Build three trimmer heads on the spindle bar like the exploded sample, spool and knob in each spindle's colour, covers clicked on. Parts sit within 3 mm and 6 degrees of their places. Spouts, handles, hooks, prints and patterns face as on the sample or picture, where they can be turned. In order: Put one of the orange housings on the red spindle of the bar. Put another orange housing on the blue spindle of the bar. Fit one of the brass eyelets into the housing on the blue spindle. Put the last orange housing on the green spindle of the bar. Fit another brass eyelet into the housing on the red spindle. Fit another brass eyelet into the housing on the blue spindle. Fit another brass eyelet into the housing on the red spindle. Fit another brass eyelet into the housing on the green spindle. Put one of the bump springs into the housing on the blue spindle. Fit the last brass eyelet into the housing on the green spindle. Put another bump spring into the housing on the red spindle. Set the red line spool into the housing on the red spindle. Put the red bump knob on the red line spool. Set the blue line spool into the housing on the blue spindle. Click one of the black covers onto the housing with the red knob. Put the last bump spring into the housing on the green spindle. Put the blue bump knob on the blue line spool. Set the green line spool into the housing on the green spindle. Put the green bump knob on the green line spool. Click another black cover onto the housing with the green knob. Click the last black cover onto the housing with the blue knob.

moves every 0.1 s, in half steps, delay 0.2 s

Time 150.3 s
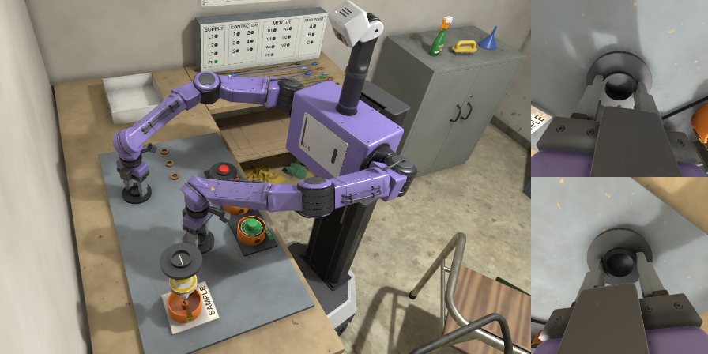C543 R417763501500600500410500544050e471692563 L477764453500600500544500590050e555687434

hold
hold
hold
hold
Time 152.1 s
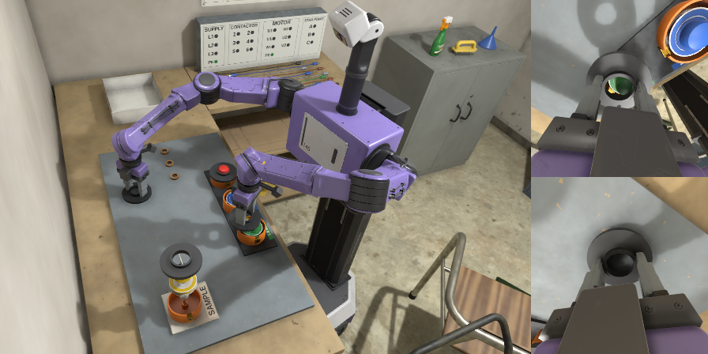C543 R417763501500600500410500544050e471692563 L517743462499600500544500590050e581662416

L507510501
hold
hold
hold
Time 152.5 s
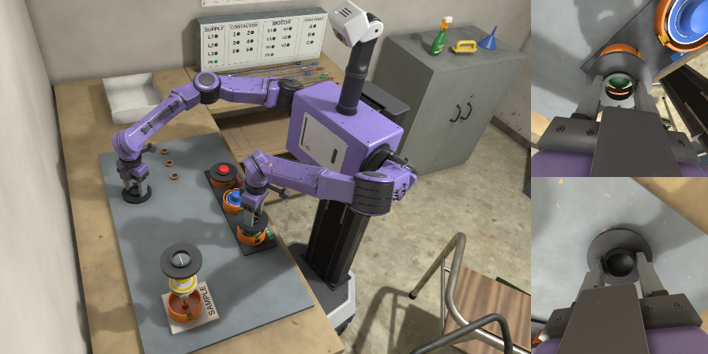C543 R417764501500600500410500544050e472692563 L518745462500600500544500590050e582662415

L500508500
L500516500
L500524500
L500522500
L500522500
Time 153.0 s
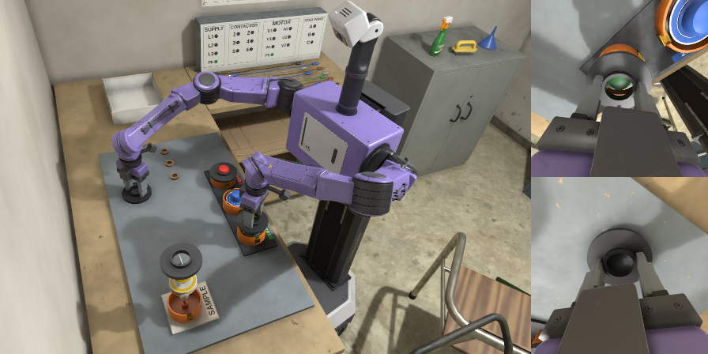C543 R417764501500600500410500544050e472692563 L518747462500600500544500590050e581663415

L500520500
L500522500
L500520500
L502518499
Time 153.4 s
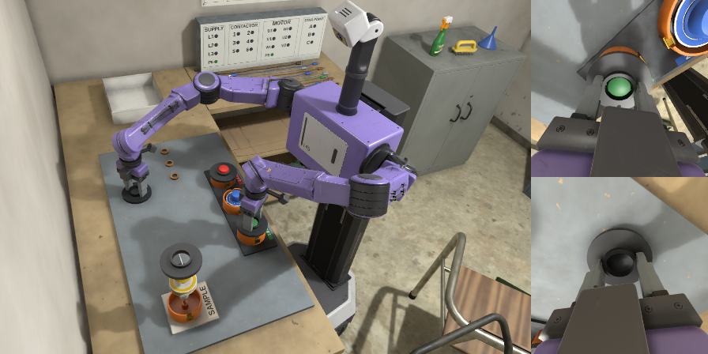C543 R417764501500600500410500544050e472692563 L518751462500600500544500590050e580664415

L500514500e497514495
L500512500e496512497
L500516500e495512498
L500520500e495510498
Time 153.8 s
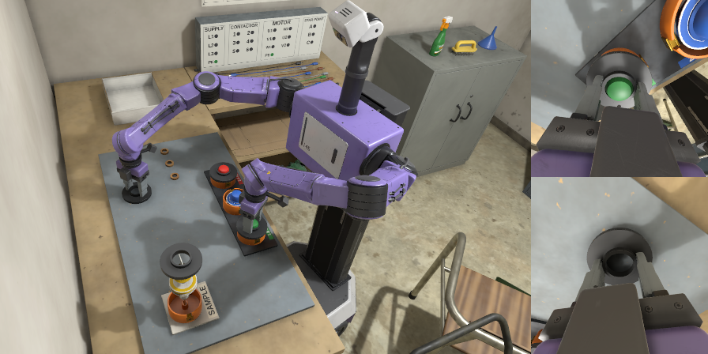C543 R417763502500600500410500544050e471692563 L518753462500600500544500590050e580666415

L502522499
L502522499
L502520499
L502514499
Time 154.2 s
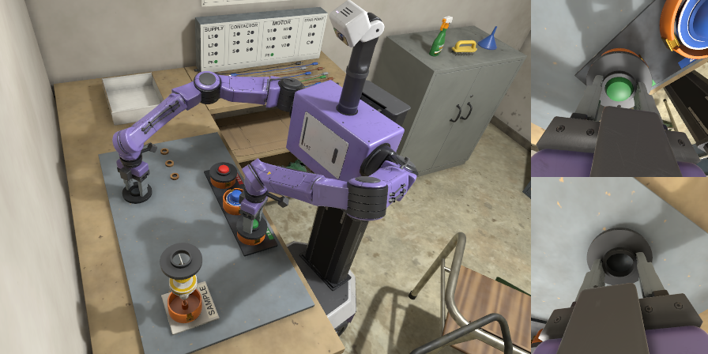C543 R417763502500600500410500544050e472692563 L518753462499600500544500590050e580666414

L502506499
L502500499
L502494499
L500492500
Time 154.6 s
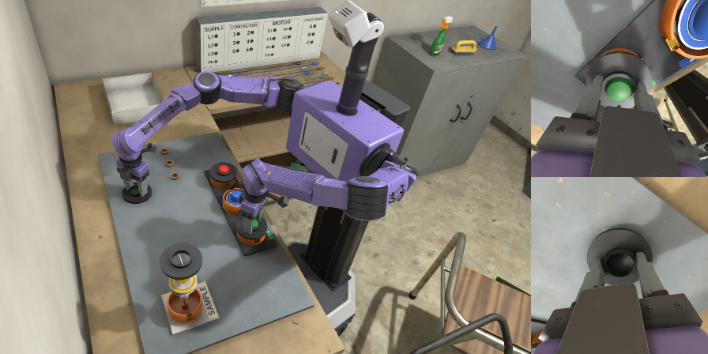C543 R417764502500600500410500544050e472692563 L518753462500600500544500590050e580666415

L500492500
hold
hold
hold
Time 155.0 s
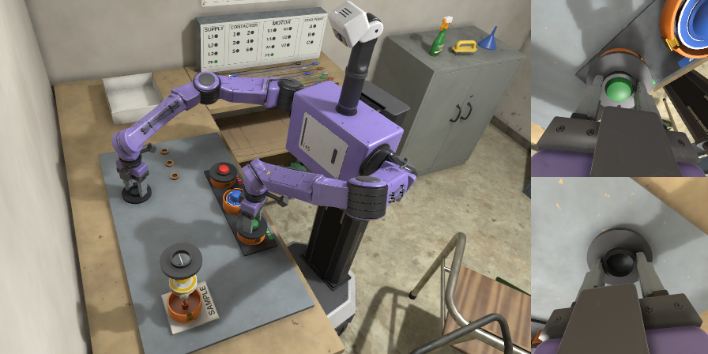C543 R417764501500600500410500544050e471692563 L518752462500600500544500590050e580666415

R502484499 L500500500
R506466499 L500502500
R529436498
R559416495e504458544 L503502501500500500512
R597410490e507454558
